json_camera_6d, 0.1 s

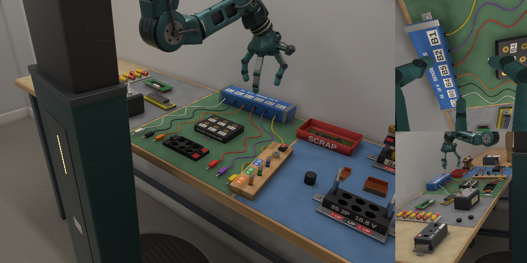R 193 -153 973, -2 87 49, -99 6 -14, 93, tips 0 -55 152, 48 27 153, -47 27 152. Base. Camera 1272, 2 -87 -49
{"arm": {"position": [0.193, -0.153, 0.973], "rotation": [0.156, 0.489, -0.858, -0.988, 0.062, -0.144], "gripper": 0.093, "thumb": [0.000, -0.055, 0.152], "index": [0.048, 0.027, 0.153], "middle": [-0.047, 0.027, 0.152]}, "base": [0.000, 0.000, 0.000]}

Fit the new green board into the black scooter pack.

{"arm": {"position": [0.145, -0.169, 1.000], "rotation": [0.224, 0.489, -0.843, -0.974, 0.090, -0.207], "gripper": 0.093, "thumb": [0.000, -0.056, 0.152], "index": [0.048, 0.027, 0.153], "middle": [-0.048, 0.028, 0.153]}, "base": [0.000, 0.000, -0.001]}
